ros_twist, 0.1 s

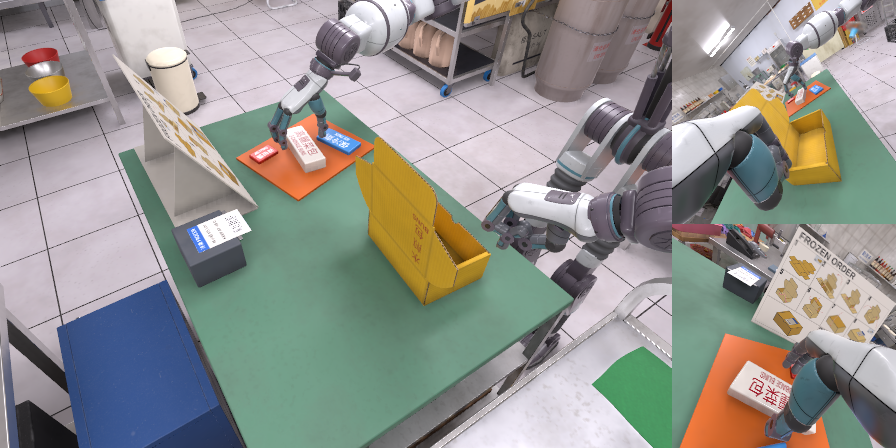R 657 -471 66, 1 1 -100, 99 -12 0, 90, tips 21 3 154, 30 113 155, 6 112 155. L 584 134 179, 14 -21 -97, -31 92 -24, 0, tips 30 -54 100, 26 -59 153, 9 -54 93. Base. Camera 1068 398 731, -35 -60 -72, -86 52 -1

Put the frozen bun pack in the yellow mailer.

right_twist: {linear: {x: 0.003, y: 0.007, z: -0.071}, angular: {x: 0.00, y: 0.00, z: 0.00}}
right_gripper: {position: 0.081}
right_thumb: {thumb_x: 0.001, thumb_y: -0.040, thumb_z: 0.000}
right_index: {index_x: 0.000, index_y: 0.039, index_z: 0.000}
right_middle: {middle_x: 0.000, middle_y: -0.029, middle_z: 0.000}
left_twist: {linear: {x: 0.000, y: 0.000, z: 0.000}, angular: {x: 0.00, y: 0.00, z: 0.00}}
left_gripper: {position: 0.000}
left_thumb: {thumb_x: 0.000, thumb_y: 0.000, thumb_z: 0.000}
left_index: {index_x: 0.000, index_y: 0.000, index_z: 0.000}
left_middle: {middle_x: 0.000, middle_y: 0.000, middle_z: 0.000}
cmd_vel: {linear: {x: 0.000, y: 0.000}, angular: {z: 0.00}}
